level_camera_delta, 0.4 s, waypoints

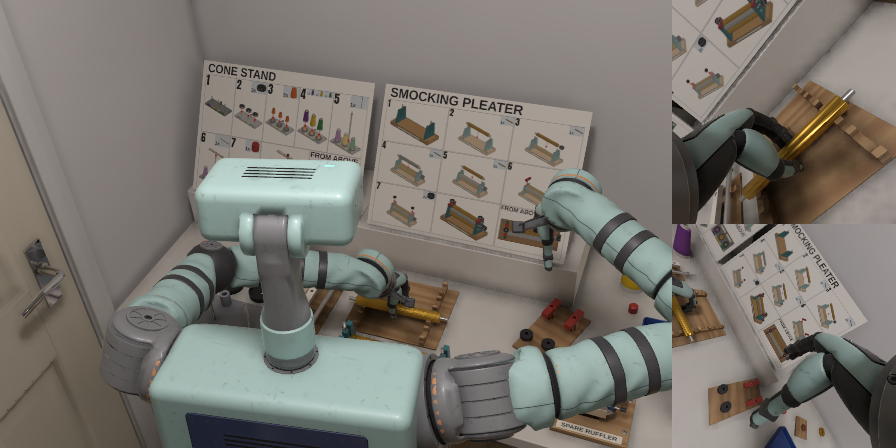R 278 932 1054, 0 100 0, 4 0 100, 81, tips 13 -10 103, 18 89 104, 3 90 105. L 21 1167 1161, 0 100 0, -38 0 -92, 26, tips 13 -20 105, 20 -58 105, 6 -58 105. Base. Camera 1998, -6 63 78, 100 9 0

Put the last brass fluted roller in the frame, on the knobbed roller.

R500500500t500500500i500500500m500500500 L500500500500500500490t500494500i500504500m499505500 B500500500
